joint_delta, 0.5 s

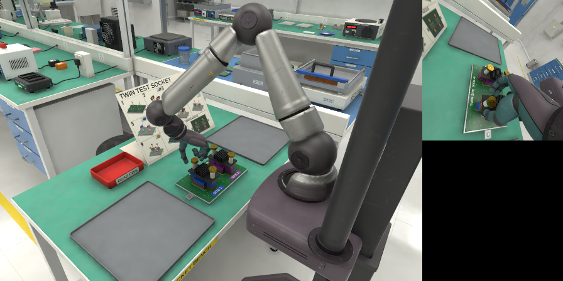R joints 10 40 34 104 134 -80 -18, 445 14 103, 1 0 -100, -42 -91 -1, 39, tips 15 20 124, 24 74 125, 6 74 125, -10 40 66, -22 40 58. Torso joints 674. Base. Camera -96 616 680, 52 -67 -53, -79 -62 1

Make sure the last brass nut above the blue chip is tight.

R546327581690423597333499t500500500i500500500m500501500r500500500l501499501 B500500500
